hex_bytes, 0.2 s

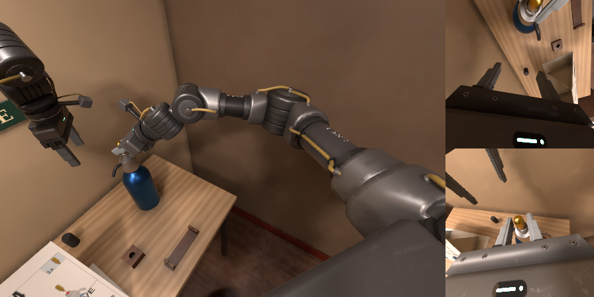R -311 422 423, -80 58 15, 18 0 98, 29. L -412 399 381, 0 100 1, 35 1 -94, 74. Base. Camera 741, 0 71 70, 100 0 0

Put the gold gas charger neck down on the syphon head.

80080080080080080095E80080080080080080053C800800800
